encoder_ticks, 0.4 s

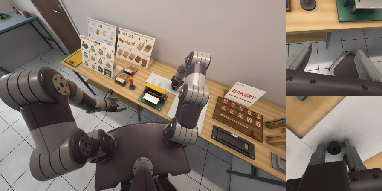R joints 24 51 14 83 0 33 -136, 475 -372 17, -1 1 -100, 93 37 -1, 45. L joints 10 -9 51 129 104 35 17, 326 110 131, 36 -50 -79, -80 -60 1, 94. Torso joints 700. Base. Camera 9 -11 752, 50 -7 -86, -15 -99 0
2321,2624,2210,2991,2053,2421,499,45,2161,1944,2623,3513,3227,2441,2236,94,700,0,0,2048

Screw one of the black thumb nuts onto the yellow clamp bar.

2321,2619,2212,2997,2056,2414,496,17,2161,1944,2623,3513,3227,2441,2236,94,700,0,0,2048
